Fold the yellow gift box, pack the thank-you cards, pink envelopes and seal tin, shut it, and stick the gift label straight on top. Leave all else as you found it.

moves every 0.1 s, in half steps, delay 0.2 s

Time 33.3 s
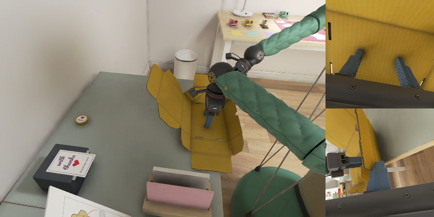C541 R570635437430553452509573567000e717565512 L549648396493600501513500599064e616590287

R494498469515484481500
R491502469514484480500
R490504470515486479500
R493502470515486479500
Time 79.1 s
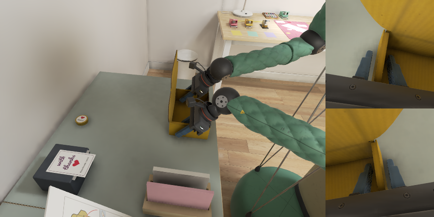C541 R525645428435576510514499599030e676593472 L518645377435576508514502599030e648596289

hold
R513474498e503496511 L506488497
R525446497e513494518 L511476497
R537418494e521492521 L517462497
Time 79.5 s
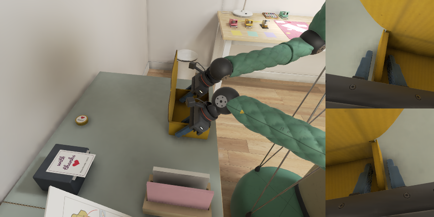C541 R525645428435576510514499599030e676593472 L518645377435576508514502599030e648596289

R540410494501496499500 L521452498
R531418500503488497500 L525446497
R517440505504478496500 L525444494
R504454510504470493500 L521450490500500497500
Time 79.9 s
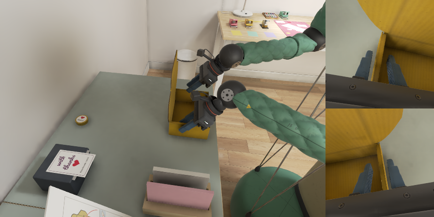C541 R532628427435576509512498599030e681592477 L522637377435576508514502599030e650595287

R499456513506464491503 L515454484500500494500
R500460514504462490500 L505464472498500490500e484494476
R500460514504462490500 L501470459498500487500e476492471
R502460513504462490500 L495476448497500483500e469492469
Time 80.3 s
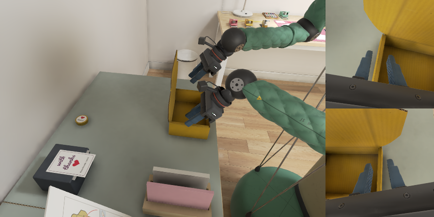C541 R533619430438579498490494599031e677586491 L525627374437577508514501599030e652595285

R502458513507462490500 L494478444498500479500e466490472
R502458513507462490500 L489480439498500479500e463490472
R500458514504462490500 L491480441498500479503e464490474
R503458514504460490500 L491480438497500477500e461490474
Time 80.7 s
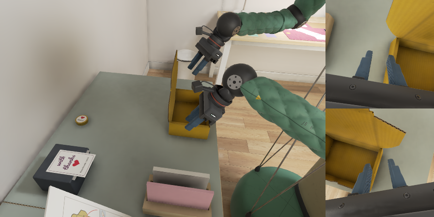C541 R534611433446583486463492593033e668577509 L524623364448585507514501599030e647593278

R503458514504462490503 L491480441497500477500e463488478
R502458516506462489500 L491480441498500479500e463488478
R504460516506462489500 L492480439497500480500e463486478
R504458516506462491500 L492480439496500479500
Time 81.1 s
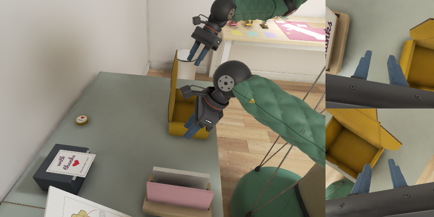C541 R534603436458587476439492579036e659566523 L522619352462592505514500599033e641591272

R503458514506462491500 L492478439497500477500
R495466514504462490500 L492478439498500479500
R483472512506462489500 L492478439498498479500
R470484507506462489500 L492480439497498477500
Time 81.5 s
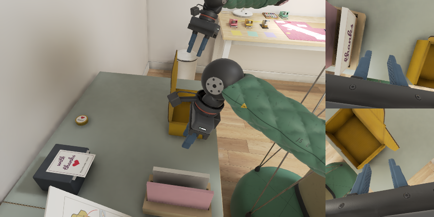C541 R534595439471591470420494559036e651556532 L520615339476597503514500599033e635588267

R459492502504462490500 L491478441497500477503
R453498502506462491500 L491480446497500480500
R452498503506464491500 L495482453497500483500
R459498502504470493500 L497484463498500487500
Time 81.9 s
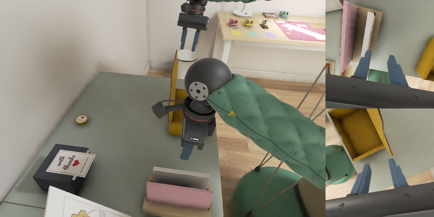C541 R527593441487594467406499535036e638550533 L518611327491600501514500599033e628585262

R470498502503478494500 L500488472500500492500
R486498500503488497500 L501492484500500494500
hold
hold
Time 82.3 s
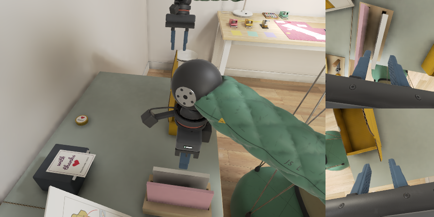C541 R519593442498595468401503516036e626548530 L517609320499600501514499599036e625583260

hold
hold
hold
L500500497
hold
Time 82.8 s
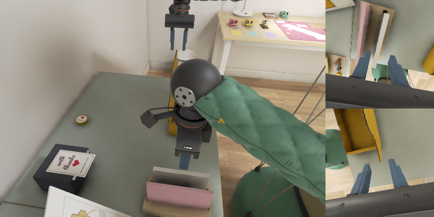C541 R519593442498595469401503515036e624548530 L517608320500600500514500599036e624582259

hold
hold
L501522499
L501548499
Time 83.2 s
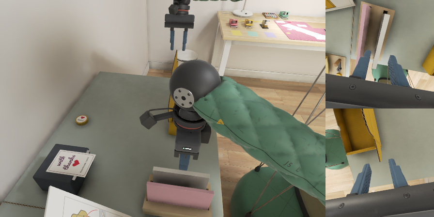C541 R519593442498595469401503515036e624548530 L517608320500600500514500599036e624582259

L501564499499502501500
L501566499
L501558499
L501546499
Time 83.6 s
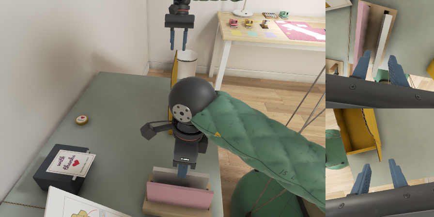C541 R519593442498595469401503515036e624548530 L516619320500600500515500599036e626583260

L500524500
hold
hold
L501496499500500500464
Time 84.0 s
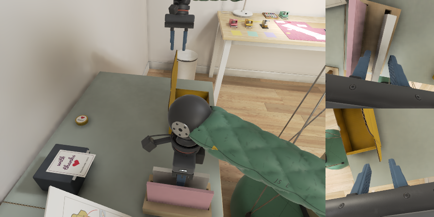C541 R519593442498595469401503515036e624548530 L516627320500600500515500599036e628584261

hold
hold
hold
hold
hold
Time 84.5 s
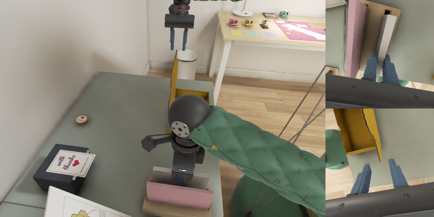C541 R519593442498595469401503515036e624548530 L516627320500600500515500599011e628584261

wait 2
L503494500
L503478500
L501456499
L501438499
L501430499
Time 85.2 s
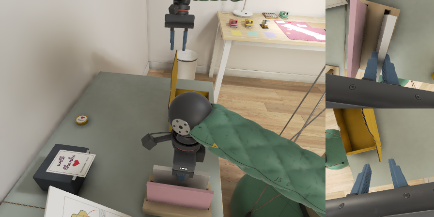C541 R519593442498595469401503515036e624548530 L516624320500600500515500599011e627584261

L503436500
L503450500
L503472500
L501488499
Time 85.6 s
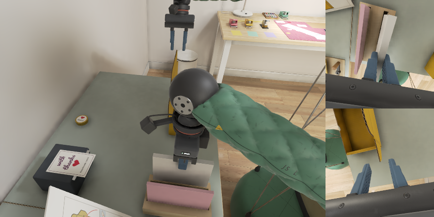C541 R519593442498595469401503515036e624548530 L516612320500600500515500599011e625583259

hold
hold
L501468499e479490493
L503440500e459470462
L507430507499506501500e443450438
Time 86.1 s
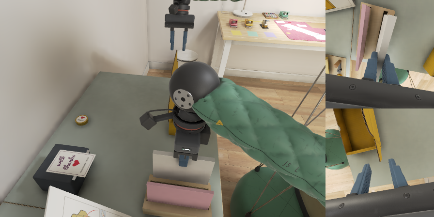C541 R519593442498595469401503515036e624548530 L516610320500600500515500599011e624582259

L514442517499514504500e440442430
L522462529496524507500e450446443
L530482541494532509500e467466468
L536494549494536509500e480486492
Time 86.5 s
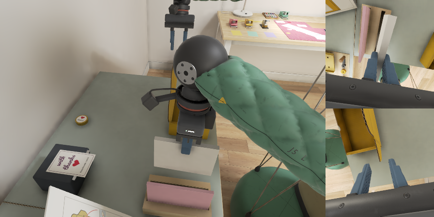C541 R519593442498595469401503515036e624548530 L517598322498600499519502598011e616574248

L536498552493536510500
L532500553493536510500
L529502556493538510500
L525504558493538510500
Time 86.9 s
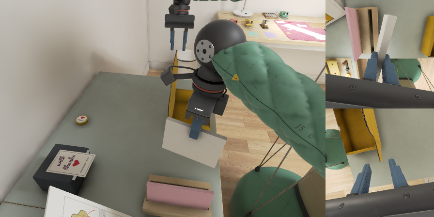C541 R519593442498595469401503515036e625548530 L524596331491599495542508591011e612569243

L522506561492536511500
L518508562493536510500
L516510566493536510500
L514510566493536510500
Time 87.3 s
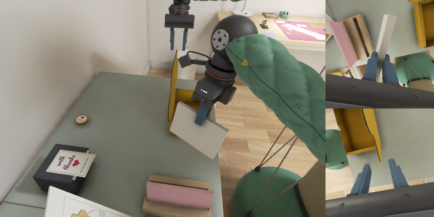C541 R519593442498595469401503515036e624548530 L529597343482598493563517576011e608569245

L514512569493538510500
L512510568494536511500
L512512568494536511500
L514512569492538511500
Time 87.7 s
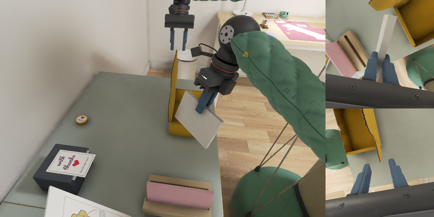C541 R519593442498595469401503515036e624548530 L531600358473596493579526555011e602569250

L514512569492538511500
L514510566493536510500
L514510566494536509500
L512510568493536510500
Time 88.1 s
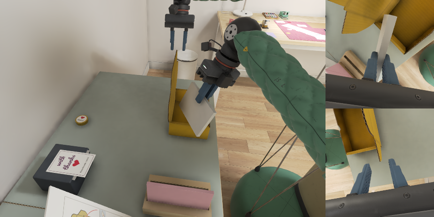C541 R519593442498595469401503515036e624548530 L533603372464593496588536530011e596570257

L514512569494536511500e479510544
L514514569493536513500e485512544
L512520562495534514500
L505528547497522520500
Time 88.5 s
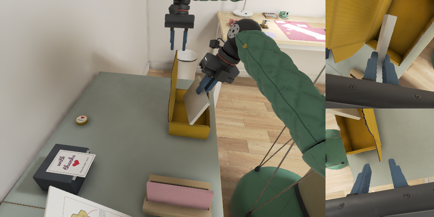C541 R519593442498595469401503515036e624548530 L535606385458591501590542508011e591571265

L498542528500512525500
L495548514503504528500
L494548509506502528500
L496548507506500528500
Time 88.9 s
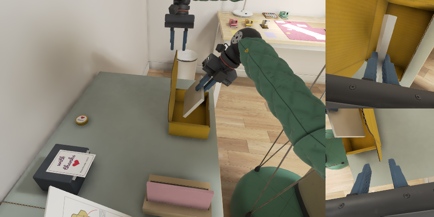C541 R519593442498595469401503515036e624548529 L536613398446584507583555488011e590573270

L494546509505500527500
L496544507505500527500
L496544504505500524500
L497538500504498521500e511510511
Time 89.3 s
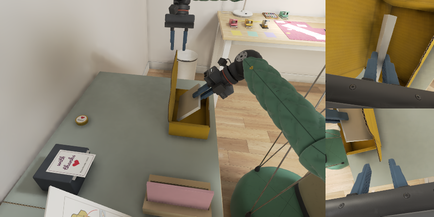C541 R519593442498595469401503515036e624548530 L535622400432573510572568489011e595576271

L499534499503498517500
L499530499502500516500
L499524499502500513510
L501512499501500504500
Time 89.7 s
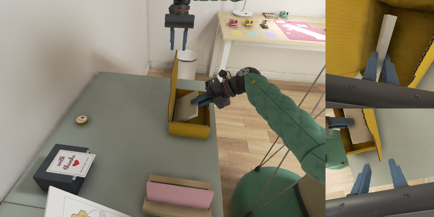C541 R519593442498595469401503515036e624548529 L533632401421560511559580492011e599579272

L501498499501500496516
L500492497498500490500
L500494497498500487505
L501498499498500484500
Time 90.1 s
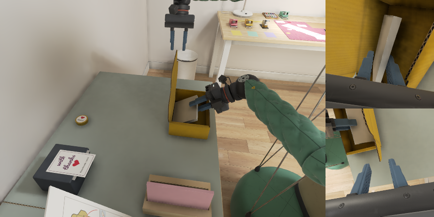C541 R519593442498595469401503515036e624548529 L533635401418557512556582492027e600580273

L503500497497500480504
L503500497497500480500
L501500499498500479505
L504504499498500479500
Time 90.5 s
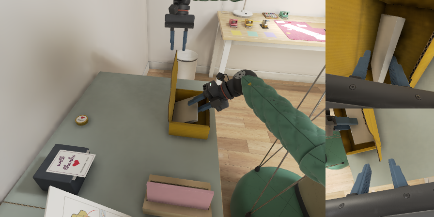C541 R519593442498595469401503515036e624548529 L533635401425566511565576491036e599579273

L501502499496500479505
L503502497496500479500
L501502499498500479504
L504504499498500479500e477492509
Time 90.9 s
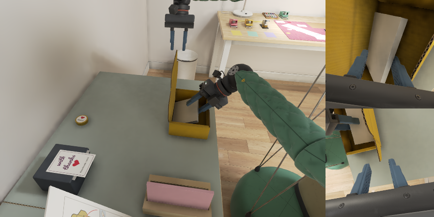C541 R519593442498595469401503515036e624548529 L533637401436576509575565489046e596578274

L503504497497500480504
L503504497497500480500
L501504499497500480500
L503504497497500480500
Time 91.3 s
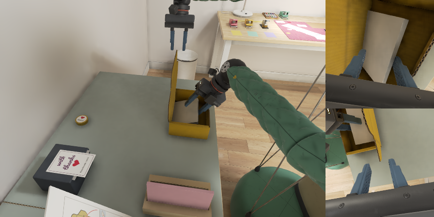C541 R519593442498595469401503515036e624548529 L534638401448585508584553488055e593577275

L503506497497500477504
L504510499497500477500
L504510499497500480500
L504510499498500482500
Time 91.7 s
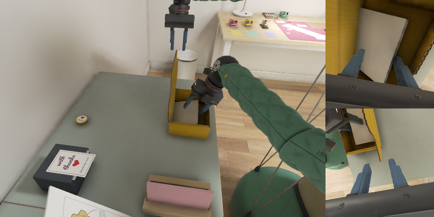C541 R519593442498595469401503515036e624548530 L534639401461592506591539487059e590576277

L504508499497500483500
L503504497498500490500
hold
hold
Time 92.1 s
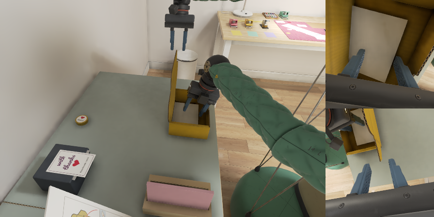C541 R519593442498595469401503515036e624548530 L534642401474597504596526486059e589576280

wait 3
L501496499
hold
L503496497
hold
hold
L508470497500500500497
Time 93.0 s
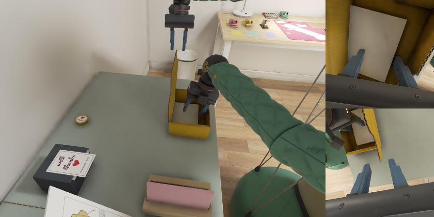C541 R519593442498595469401503515036e624548530 L535642401476597503596525486059e588576280

L516440496500500500489
L518414493
L521408487501496499497
L511424469503486497500
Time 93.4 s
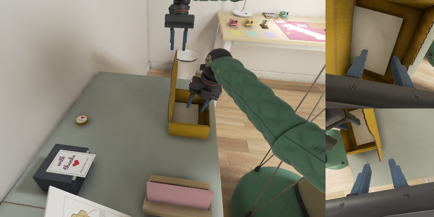C541 R519593442498595469401503515036e624548530 L536634400475597503596525486048e588575278

L499446449501476496500
L488470432503470494500
L482482424503466494500
L479486418503462494500
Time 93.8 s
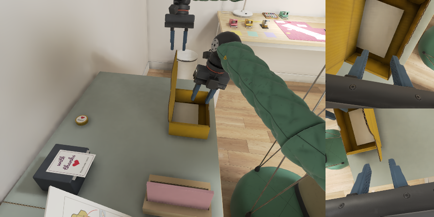C541 R519593442498595469401503515036e624548530 L538620393477597502597523498045e588573273

L479486418503460494497
L478484420504460496500
L479486421504462496500e518490462
L479486421503462494500
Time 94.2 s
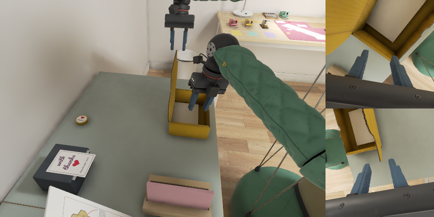C541 R519593442498595469401503515036e624548530 L533617377481598499595518525043e594572263

L478486420503462494500
L479486421504462496500
L478484420504462496500
L481484422503462494497
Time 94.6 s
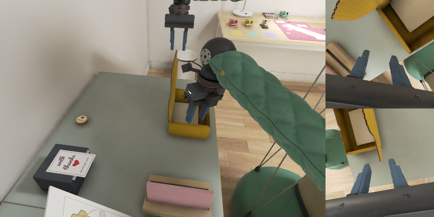C541 R519593442498595469401503515036e625548530 L528615361486599497585514551042e599571254

L479484421503462494500
L481486420503462494500
L479486424504464496500
L479486421504462496500
